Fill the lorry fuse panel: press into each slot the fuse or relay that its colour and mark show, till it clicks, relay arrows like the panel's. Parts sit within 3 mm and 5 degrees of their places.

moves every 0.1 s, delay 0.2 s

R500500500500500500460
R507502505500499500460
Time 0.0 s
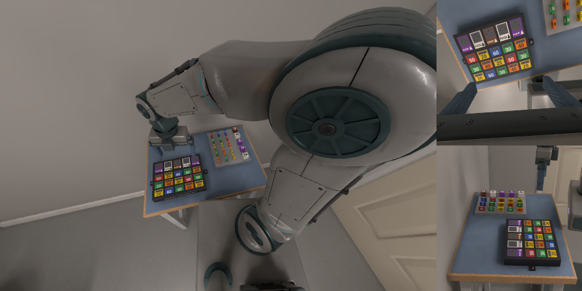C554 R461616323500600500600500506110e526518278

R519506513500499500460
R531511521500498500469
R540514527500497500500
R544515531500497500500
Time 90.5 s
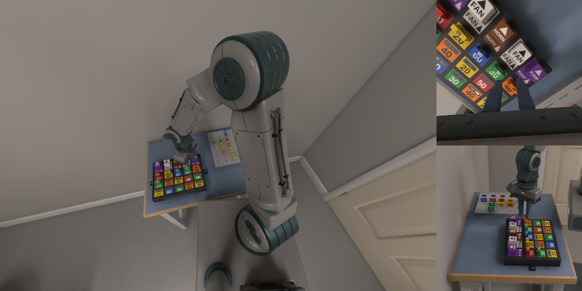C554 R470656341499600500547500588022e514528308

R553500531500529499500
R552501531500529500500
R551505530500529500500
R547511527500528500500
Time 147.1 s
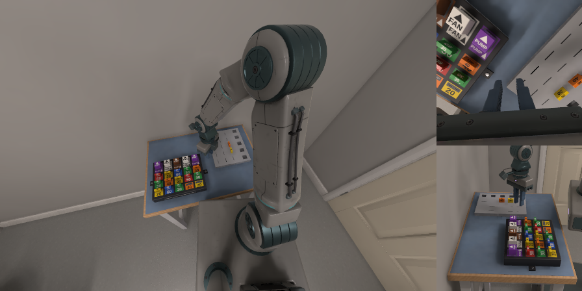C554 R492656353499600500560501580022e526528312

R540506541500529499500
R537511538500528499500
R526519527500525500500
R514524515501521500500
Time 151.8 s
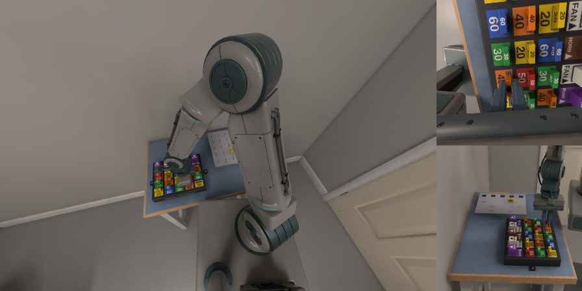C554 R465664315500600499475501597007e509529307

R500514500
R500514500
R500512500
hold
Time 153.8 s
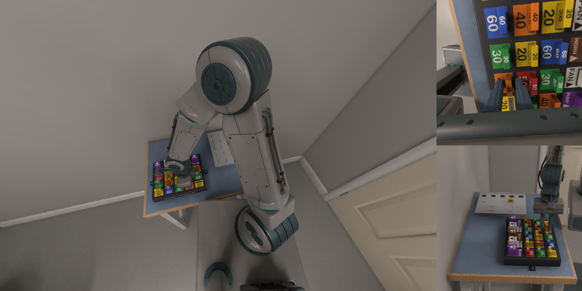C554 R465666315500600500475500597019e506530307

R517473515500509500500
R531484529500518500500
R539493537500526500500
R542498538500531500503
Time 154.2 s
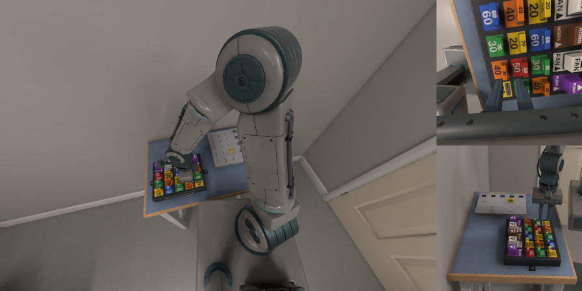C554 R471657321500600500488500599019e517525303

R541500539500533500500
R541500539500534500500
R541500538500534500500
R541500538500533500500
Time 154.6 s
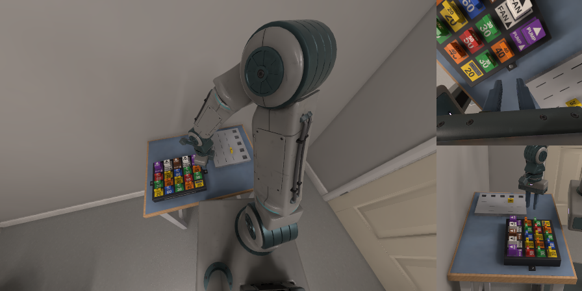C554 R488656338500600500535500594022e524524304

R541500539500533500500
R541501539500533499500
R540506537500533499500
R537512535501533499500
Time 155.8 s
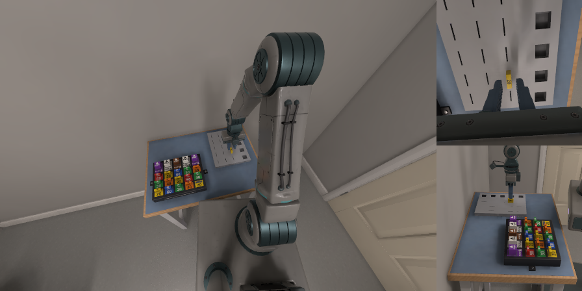C554 R517665366500600500597500524022e530532321

R500516499
R500516500
R500511500
R500506500
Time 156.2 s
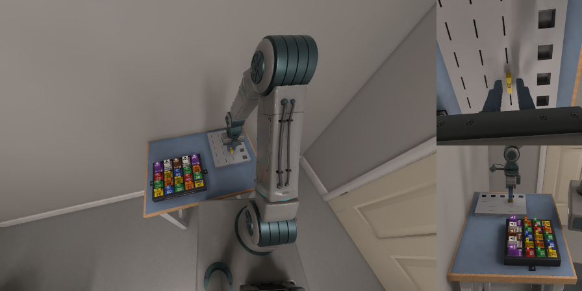C554 R517670366500600500597500525022e530535324

R500502500
hold
R500500500500500500477
R500500500
hold
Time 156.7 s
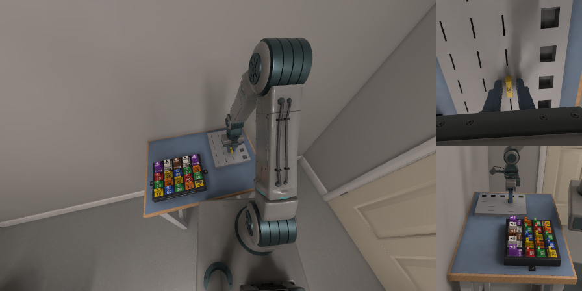C554 R517672366500600500597500525022e529536326

hold
hold
hold
hold
hold
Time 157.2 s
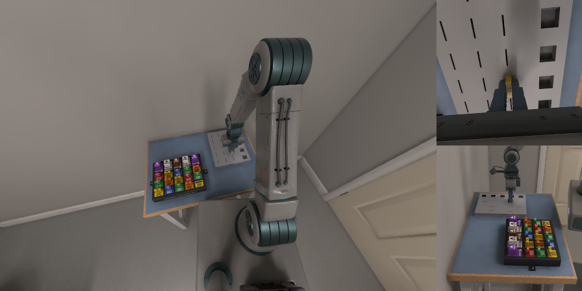C554 R517672366500600500597500525007e529536326

R500485500
R499470499500499500500
R494460492501491500500
R487461484500482500500
R478471474500474500500
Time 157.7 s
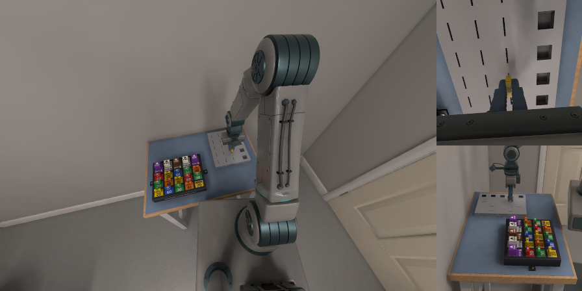C554 R517663366500600500596500526007e531530317

R470484466500469500500
R466494462500467500500
R465498462499467500500
R465500462499467500500
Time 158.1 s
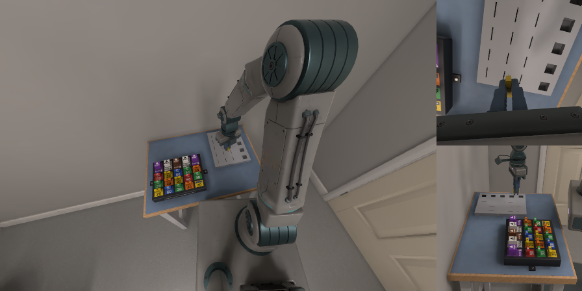C554 R507653353500600501579500562007e530524304

R465500461500467500500
R465500460500466500500
R465501461499466500500
R466504462499467500500
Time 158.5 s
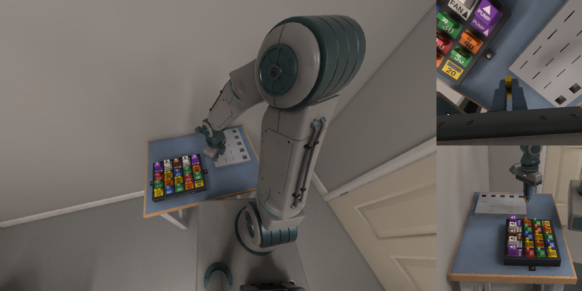C554 R492653336500600500540500592007e526522298

R468508463499468500500
R475518472500471501500
R485526484500476501500
R494521493499486500500
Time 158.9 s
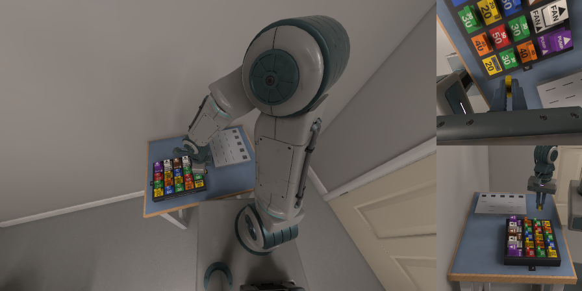C554 R479655321501600500492500600007e520523300

R499511498
R500503500
hold
hold
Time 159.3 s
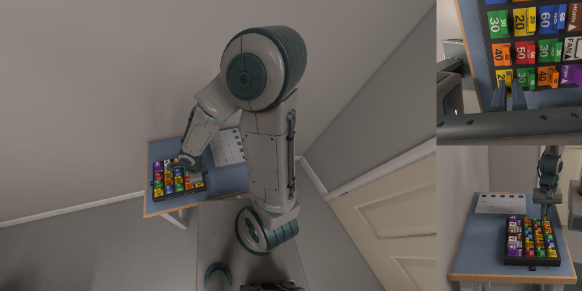C554 R476663318500600499475501597007e515526305

R501503500
R501507501
R500511501
R500512500
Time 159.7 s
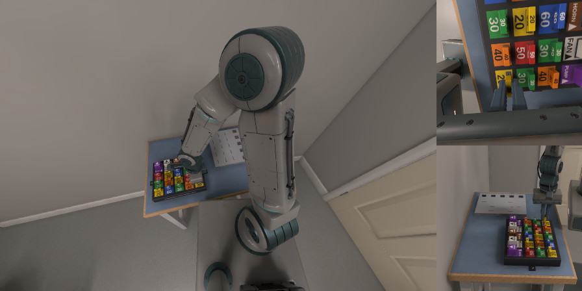C554 R476663318500600499475501597007e514527306

R500514501
R500515501
hold
R500511501500500500500
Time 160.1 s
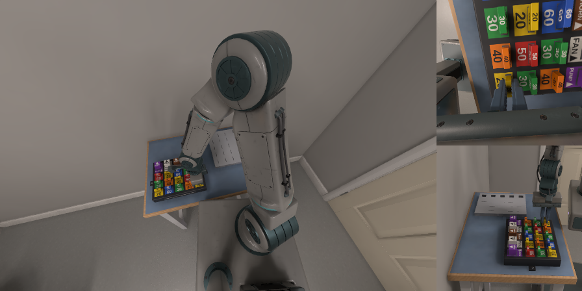C554 R476667318500600499475501597008e511529308

hold
hold
R500505501e499503505
R500500501
R500499501
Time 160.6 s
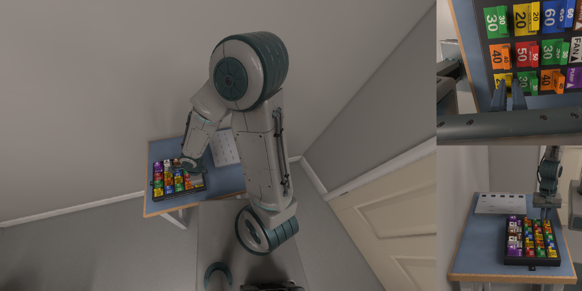C554 R476667318500600500475500597007e512529308

hold
hold
R500499501500500500512
hold
hold
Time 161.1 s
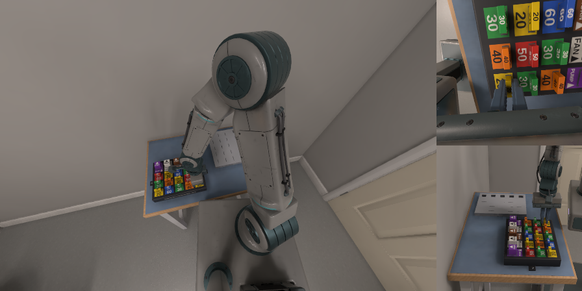C554 R476667318500600499475501597008e513528308

hold
hold
hold
R500485500
R500470500
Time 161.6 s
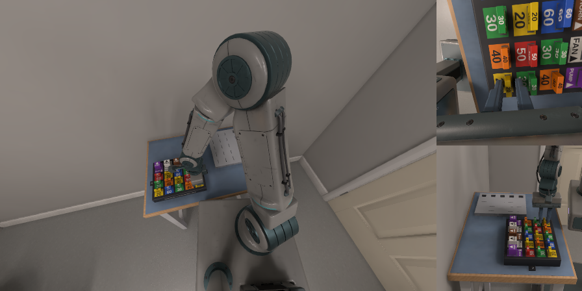C554 R476667318500600499475501597019e513528308

R502459500
R503455502
R505454506
R508457512
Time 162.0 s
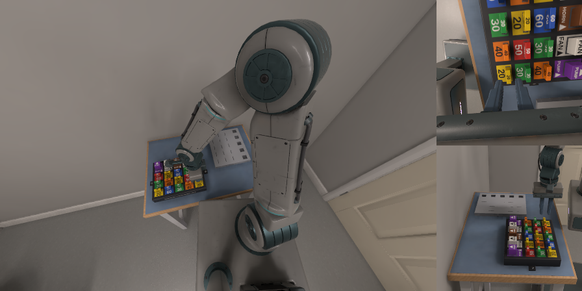C554 R477651318500600500475500597019e524521296

R515468523
R520481531
R522492533
R518498528
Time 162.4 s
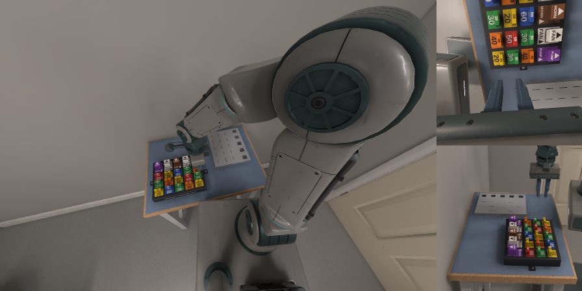C554 R482637327500600499475500597019e529518284

R510500516
R504500505
R501500500
hold
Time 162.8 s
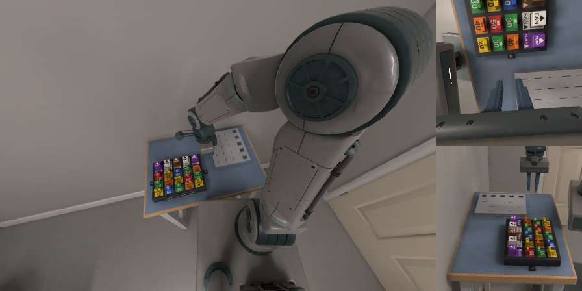C554 R487637335500600499475501597019e530519287

hold
hold
hold
hold
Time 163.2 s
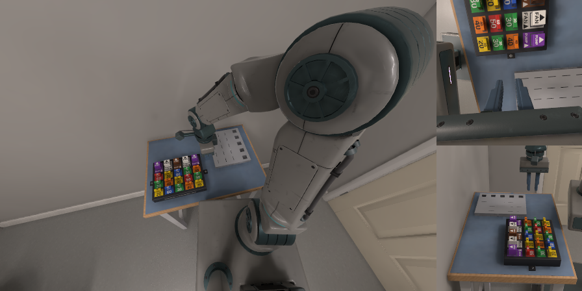C554 R487637335500600499475501597019e530519287

hold
hold
hold
hold
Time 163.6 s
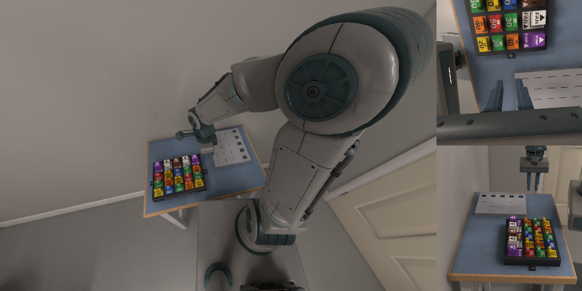C554 R487637335500600499475501597019e530519287

hold
hold
hold
hold
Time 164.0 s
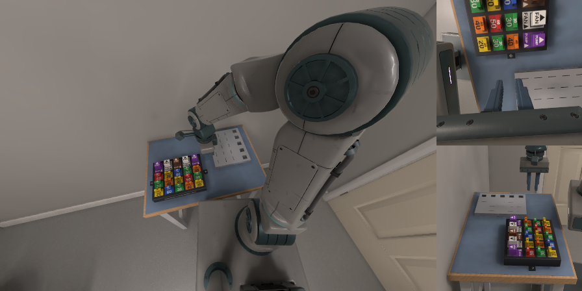C554 R487637335500600499475501597019e530519287

done
